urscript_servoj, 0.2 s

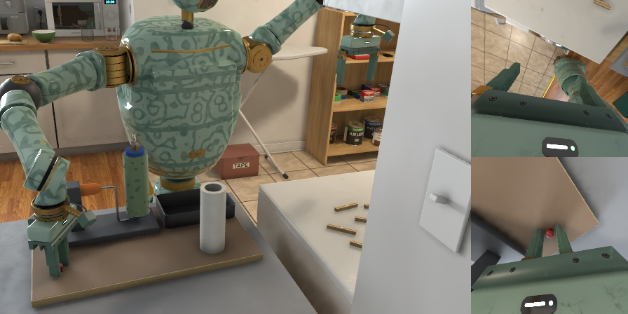R joints 99 60 -106 67 -110 89 -72, 539 -501 31, 0 0 -100, 78 -63 0, 25. L joints 3 131 14 106 162 -101 53, 411 390 305, 0 0 -100, 0 -100 0, 110. Torso joints 282. Base. Camera 1393 -608 635, -78 48 -40, 51 86 4
servoj([1.7300, 1.0556, -1.8473, 1.1683, -1.9232, 1.5559, -1.2504]) # right
rq_move(196) # right
servoj([0.0479, 2.2836, 0.2514, 1.8423, 2.8210, -1.7631, 0.9163]) # left
rq_move(0) # left
set_torso([0.282])
set_base([0.000, 0.000, 0.0000])

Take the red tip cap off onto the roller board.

servoj([1.7253, 1.0528, -1.8461, 1.1642, -1.9189, 1.5535, -1.2540]) # right
rq_move(174) # right
servoj([0.0474, 2.2850, 0.2522, 1.8410, 2.8223, -1.7636, 0.9162]) # left
